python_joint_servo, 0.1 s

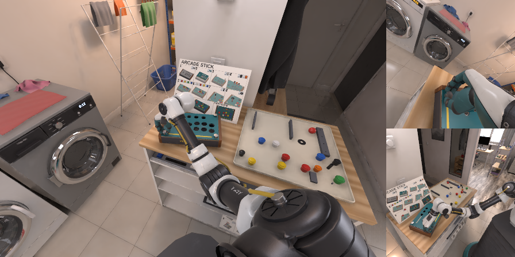R joints 33 16 92 28 -88 -18, 581 -287 74, 0 0 -100, 93 37 0, 12, tips 15 33 124, 24 59 125, 6 61 125, -10 40 63, -21 39 57. Torso joints 364. Base. Head -38 42. Camera 71 -55 611, 57 -45 -69, -61 -79 2
arm.servo_j([0.583, 0.273, 1.597, 0.495, -1.540, -0.308])
arm.gripper.move(0.012)
arm.move_thumb(0.015, 0.033, 0.124)
arm.move_index(0.024, 0.059, 0.125)
arm.move_middle(0.006, 0.061, 0.125)
arm.move_ring(-0.010, 0.040, 0.063)
arm.move_little(-0.021, 0.039, 0.057)
torso.move(0.364)
base.move(0.000, 0.000, 0.000)
head.move(-0.662, 0.733)

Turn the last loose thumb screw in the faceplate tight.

arm.servo_j([0.565, 0.223, 1.623, 0.338, -1.522, -0.151])
arm.gripper.move(0.000)
arm.move_thumb(0.017, 0.052, 0.117)
arm.move_index(0.022, 0.048, 0.121)
arm.move_middle(0.006, 0.050, 0.120)
arm.move_ring(-0.010, 0.040, 0.061)
arm.move_little(-0.020, 0.040, 0.055)
